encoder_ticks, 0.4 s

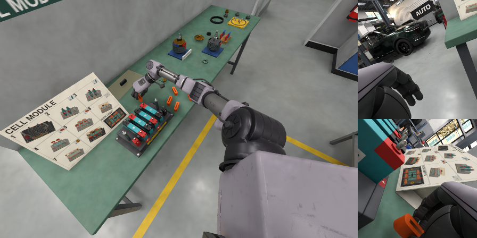R joints 23 52 59 96 -67 -89, 537 -582 853, 38 2 -92, 60 76 26, 15, tips 15 32 124, 22 61 125, 5 61 125, -12 42 56, -28 39 52. L joints -57 8 135 -1 -23 18, 229 275 798, 30 -14 -94, -95 -10 -29, 42, tips 15 -18 124, 23 -75 125, 5 -75 125, -13 -76 122, -34 -76 109. Torso joints 429. Base. Camera 173 -67 1527, 10 -51 -86, -98 -19 0
2307,2635,2724,3137,1288,1038,15,15,32,124,22,61,125,5,61,125,-12,42,56,-28,39,52,1396,2144,3580,2040,1789,2250,42,15,-18,124,23,-75,125,5,-75,125,-13,-76,122,-34,-76,109,429,0,0,2048

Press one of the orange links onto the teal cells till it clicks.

2292,2649,2756,3144,1299,1067,0,18,57,114,21,48,120,5,50,120,-12,43,56,-27,40,51,1396,2142,3580,2041,1788,2248,42,15,-18,124,23,-75,125,5,-74,125,-13,-76,122,-34,-76,109,429,0,0,2048
